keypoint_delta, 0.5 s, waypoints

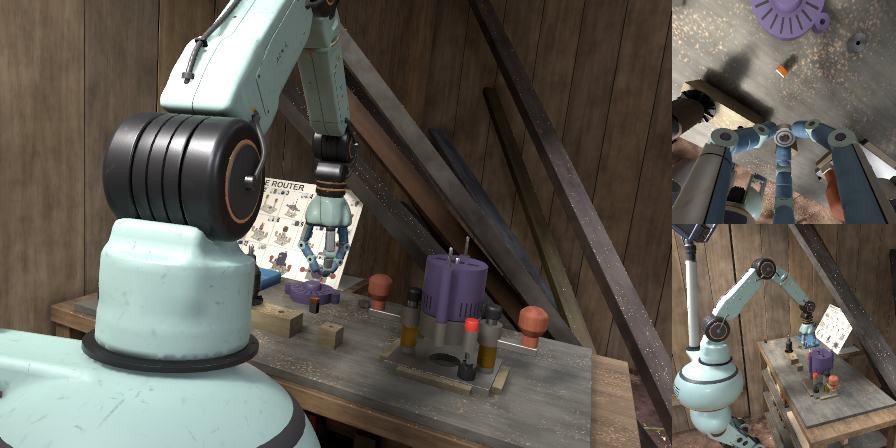R 0 282 1032, 0 100 1, 94 0 -34, 20, tips 0 -17 146, 16 9 146, -16 9 145. Base. Camera 422, 2 18 98, 100 -9 0

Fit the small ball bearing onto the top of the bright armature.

R645410400514501494487500504t500507497i490494495m509495495
